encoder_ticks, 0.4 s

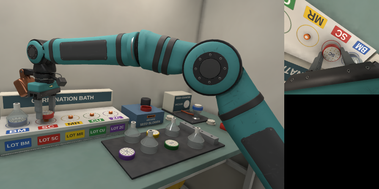R joints -31 35 61 0 84 -11, 860 481 102, 0 0 -100, -67 74 0, 54. Base. Camera 139 581 354, 78 -59 -22, -58 -81 9
1695,2447,2738,2047,3003,1922,54,0,0,2048

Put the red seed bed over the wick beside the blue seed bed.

1696,2446,2757,2047,2985,1921,49,0,0,2048
